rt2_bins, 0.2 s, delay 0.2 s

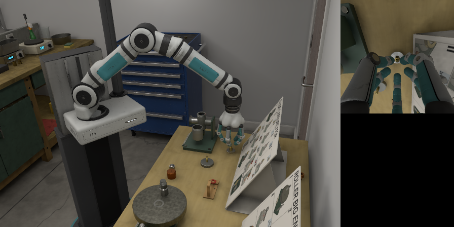R 467 464 61, -1 0 -100, 92 -39 -1, 31, tips 0 -24 146, 22 -8 146, 14 19 146, -14 19 146, -22 -7 146. Base. Camera 1330 -375 831, -75 47 -46, 55 83 -7

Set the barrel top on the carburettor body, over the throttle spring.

0 128 128 123 128 128 128 204 128 128 128 128 128 128 128 128 128 128 128 128 128 128 128 128 128 128
